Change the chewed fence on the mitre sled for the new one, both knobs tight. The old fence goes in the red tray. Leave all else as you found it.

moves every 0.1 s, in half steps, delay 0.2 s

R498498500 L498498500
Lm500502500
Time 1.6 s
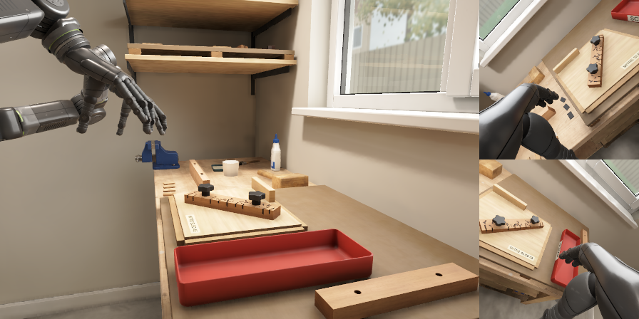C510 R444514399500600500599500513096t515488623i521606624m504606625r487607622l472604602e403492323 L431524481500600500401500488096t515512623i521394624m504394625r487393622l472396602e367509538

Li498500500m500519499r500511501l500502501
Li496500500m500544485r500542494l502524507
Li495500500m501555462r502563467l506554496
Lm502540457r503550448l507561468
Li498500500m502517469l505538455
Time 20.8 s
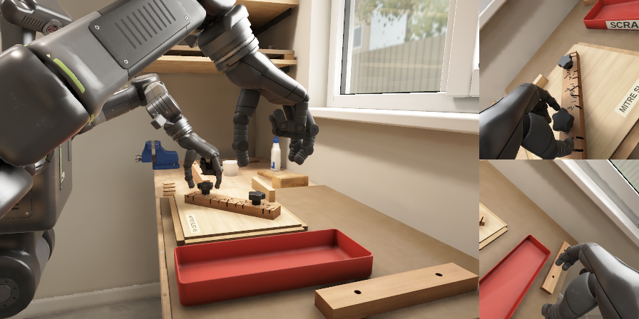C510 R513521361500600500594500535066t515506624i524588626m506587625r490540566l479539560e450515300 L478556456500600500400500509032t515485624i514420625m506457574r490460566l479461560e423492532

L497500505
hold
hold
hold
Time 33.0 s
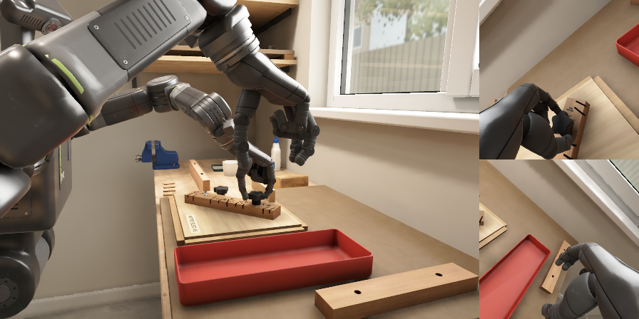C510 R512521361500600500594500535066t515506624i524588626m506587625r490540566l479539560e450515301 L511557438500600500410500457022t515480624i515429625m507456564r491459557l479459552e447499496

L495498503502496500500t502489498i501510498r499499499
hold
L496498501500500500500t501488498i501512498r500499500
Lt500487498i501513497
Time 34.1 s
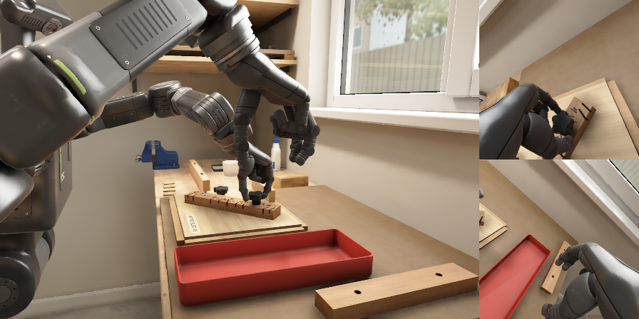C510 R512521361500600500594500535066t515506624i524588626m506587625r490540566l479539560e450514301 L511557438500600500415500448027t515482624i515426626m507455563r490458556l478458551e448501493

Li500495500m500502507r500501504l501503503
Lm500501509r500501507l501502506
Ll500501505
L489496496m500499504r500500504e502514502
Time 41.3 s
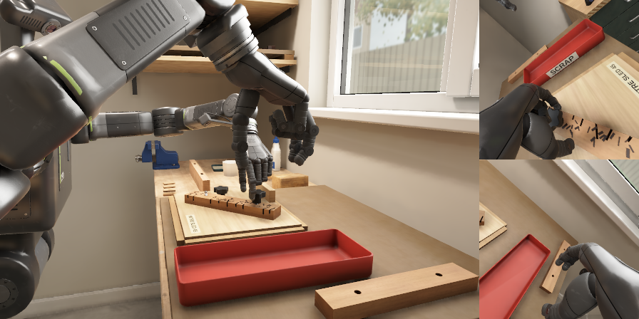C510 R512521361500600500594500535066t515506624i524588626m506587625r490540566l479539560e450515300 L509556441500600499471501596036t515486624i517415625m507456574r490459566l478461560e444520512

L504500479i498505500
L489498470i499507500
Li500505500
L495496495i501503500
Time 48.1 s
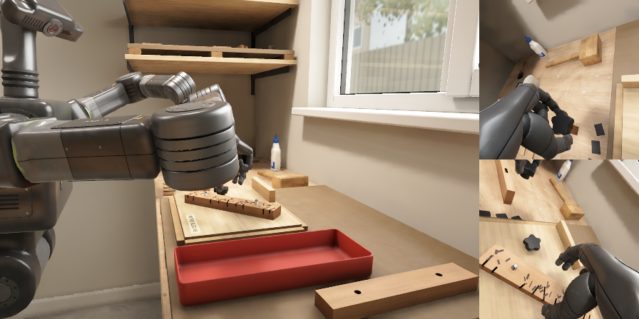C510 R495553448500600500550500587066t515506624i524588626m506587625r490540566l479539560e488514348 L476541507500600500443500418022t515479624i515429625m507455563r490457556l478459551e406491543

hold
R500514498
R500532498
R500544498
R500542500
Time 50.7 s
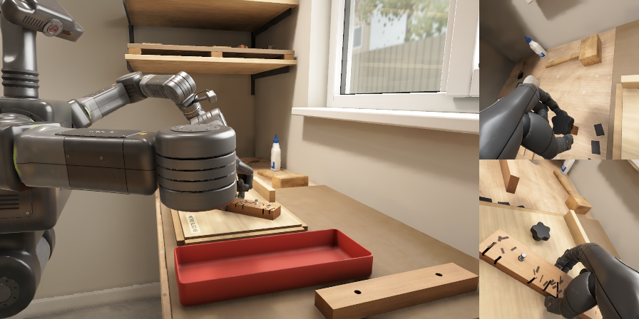C510 R495565448500600500550500587042t515517625i524574626m506575625r490540566l479539559e488521347 L476541507500600500443500418022t516479624i515429625m507455563r490457556l478459551e406490543

R498492498r500500497l501501497
R498482498t503536488i498481495m499482494r500500497l501500497
R498472498m499481494r500500497l500500498
R498466498r500500497l500500498
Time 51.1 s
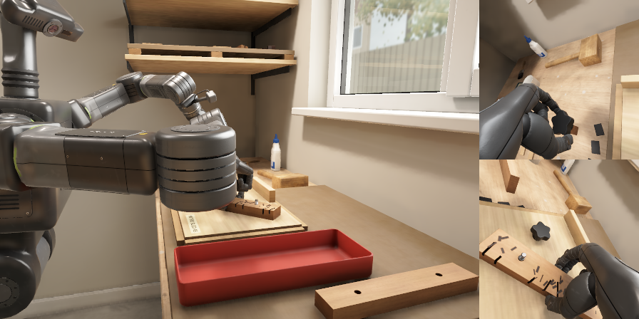C510 R495565448500600500550500587039t515519624i524573626m507573625r490540563l479539556e488520347 L476541507500600500443500418022t516479624i515429625m507455563r490457556l478459551e406490543

R498472498
R498482500r500501497l500501498
hold
hold
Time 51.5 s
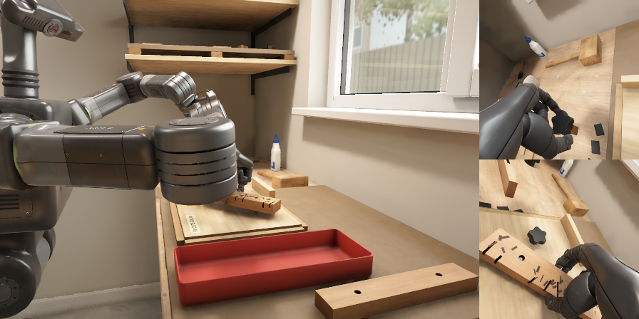C510 R495560448500600500550500587039t515519624i524573626m506573626r491540559l479540553e488518348 L476541507500600500443500418022t516479624i515429625m507455563r490457556l478459551e406490543

Rr499501499l500501499
R500494498
R498476498
R499456496r500501499l500501499
R500446490500512500500e497466497
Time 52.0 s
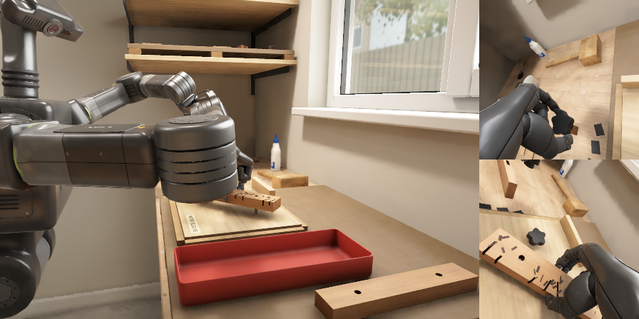C510 R495558448500600500550500587039t515519624i524573626m506573626r490542557l478541552e488518348 L476541507500600500443500418022t516479624i515429625m507455563r490457556l478459551e406490543

R504450481500524500500
R505466468500534498500
R510480461500538498500
R511492457500540500500
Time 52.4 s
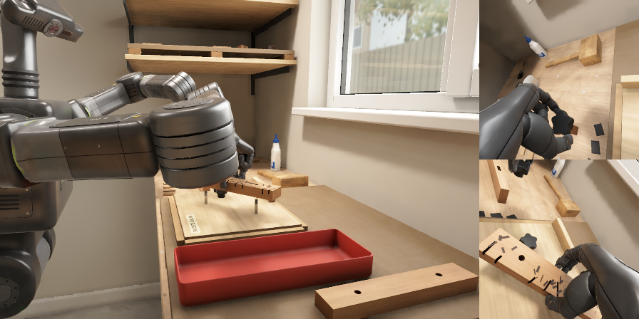C510 R496550445500600500559500581039t515519624i524573626m506573626r490542556l478542551e487512346 L476541507500600500443500418022t516479624i515429625m507455563r490457556l478459551e406491543

R511494457500540500500
R509498455500540500500
R509498455500540500500
R511496457500540500500
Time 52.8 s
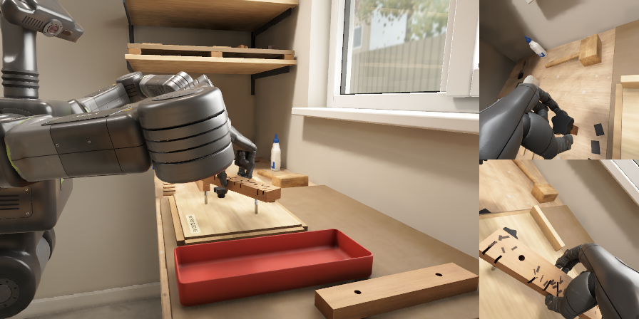C510 R498549435500600500581500559039t515519624i524573626m506573626r490542556l478542551e485510342 L476541507500600500443500418022t516479624i515429625m507455563r490457556l478459551e406491543

R511496457500540500500
R511496457498540500500
R509498457498540500500 Lt499486497
R509498457498540500500
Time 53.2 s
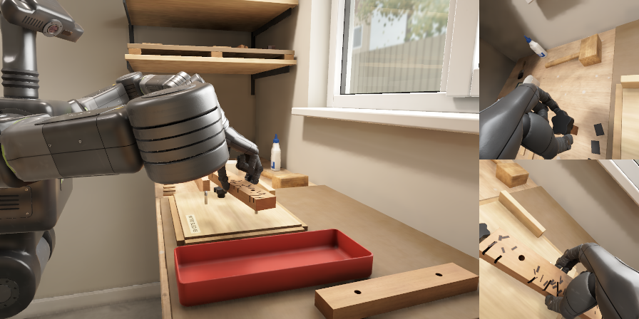C510 R501549428500600501593500537039t515519624i524573626m506573626r490542556l478542551e484510339 L476541507500600500443500418022t516479624i515429625m507455563r490457556l478459551e406491543

R511498455500540500500
R511496455500540500500
R511496455500540498500
R509496457498540498500
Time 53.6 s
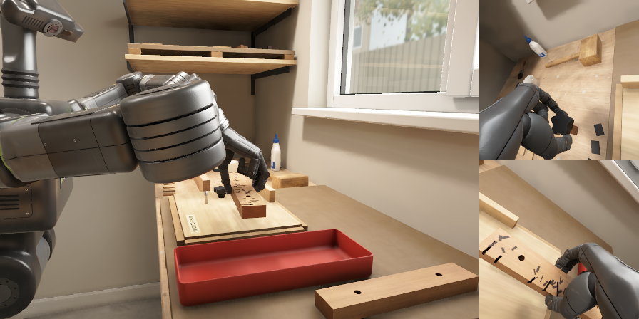C510 R503549419500600500600500510039t515519624i524573626m506573626r490542556l478542551e483509337 L476541507500600500443500418022t515479624i515429625m507455563r490457556l478459551e406491543

R509496457498540500500e495486497
R510496459500540500500e492476492 Le498496500
R511496457500540500500e488466490
R509498455500540500500e487462495 Lt502486497
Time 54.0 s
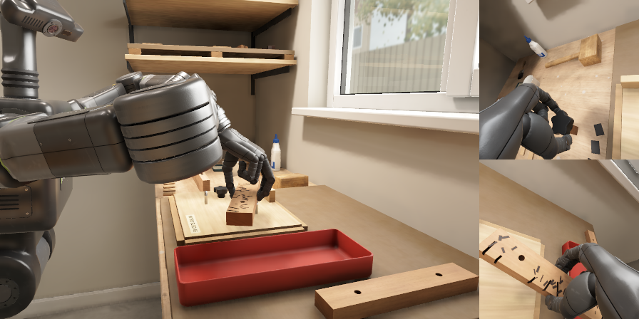C510 R506549410500600500598500482039t515519624i524573626m506573626r490542556l478542551e482507335 L476541507500600500443500418022t515479624i515429625m507455563r490457556l478459551e406490543

R509494457500540500500e486460491
R509496457500540500500e485458495
R511496457498540500500e485458497
R511496457498540500500e486460501
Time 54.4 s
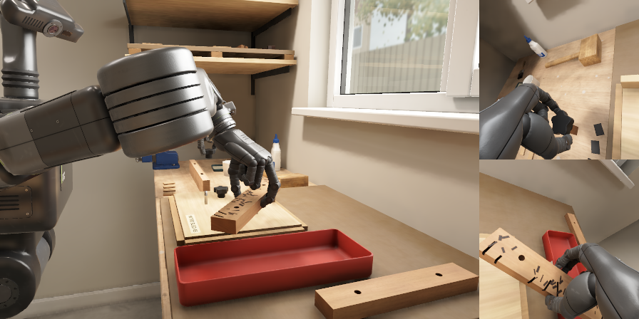C510 R508549401500600500589500455039t515519624i524573626m506573626r490542556l478542551e479499333 L476541507500600500443500418022t515479624i515429625m507455563r490457556l478459551e406490543

R511496457500540500500e484460499
R509496457500540500500e484460499
R509498457500540500500e488474501
R510498459500540498500e493488497
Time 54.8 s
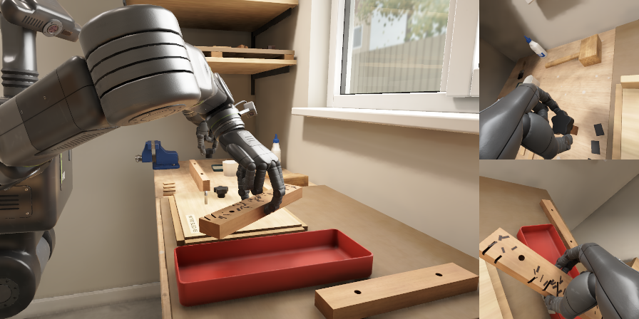C510 R511549392500600500573500431039t515519624i524573626m506573626r490542556l478542551e476491333 L476541507500600500443500418022t516479624i515429625m507455563r490457556l478459551e406490543

R509502457498540500500
R511504457498540500500
R510510461500538500500
R506518470500536500500
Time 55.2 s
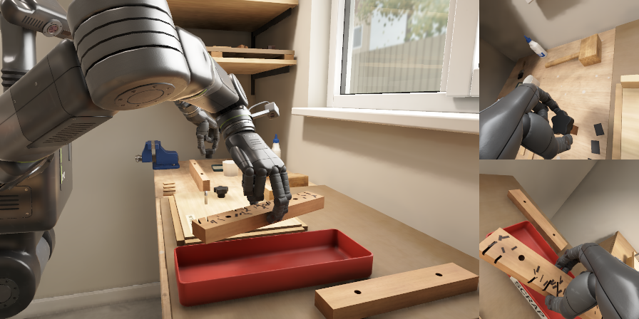C510 R513549384500600500551500414039t515519624i524573626m506573626r490542556l478542551e475490332 L476541507500600500443500418022t516479624i515429625m507455563r490457556l478459551e406490543

R502524479500534500500
R500518490498522498500
hold
R498496500500502500500
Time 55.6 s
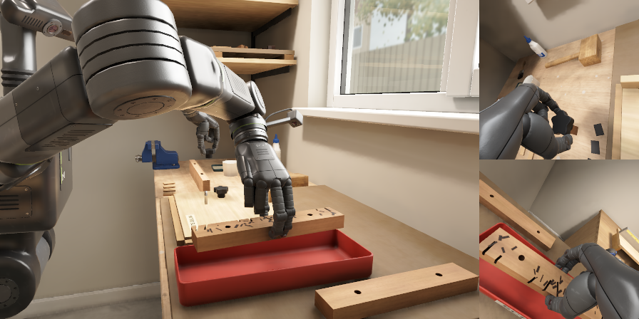C510 R515554378500600500528500404039t515519624i524573626m506573626r490542556l478542551e476493332 L476541507500600500443500418022t516479624i515429625m507455563r490457556l478459551e406490543

hold
hold
R497518505500500502500
R495540507
